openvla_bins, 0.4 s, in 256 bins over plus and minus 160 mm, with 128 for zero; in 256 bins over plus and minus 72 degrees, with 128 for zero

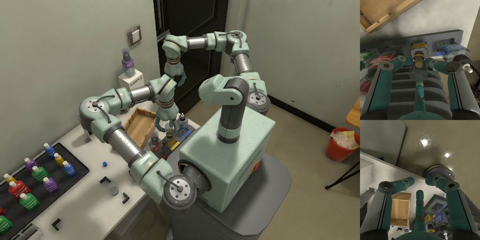R -27 -180 1361, 2 64 77, 71 53 -46, 28, tips 0 -22 147, 19 11 146, -19 11 147. L -46 37 1174, 5 68 73, 30 -71 64, 30, tips 0 21 146, 21 -13 146, -20 -13 146. Base. Camera 1958, -2 -64 -77

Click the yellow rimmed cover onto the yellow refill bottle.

128 128 128 128 128 128 50 128 128 128 128 128 128 128 128 128 128 131 132 127 128 128 27 128 128 128 128 128 128 128 128 128 128 128 128
